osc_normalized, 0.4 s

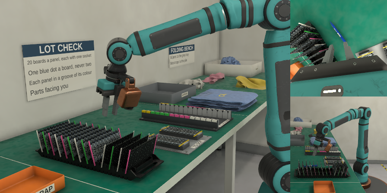R 452 501 117, 22 8 -97, 2 -100 -8, 32. Camera -524 1111 407, 77 -61 -20, -63 -78 -3

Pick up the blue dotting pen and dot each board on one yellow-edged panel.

[0.111, 0.012, -0.291, -0.076, -0.057, 0.458, 0.43]
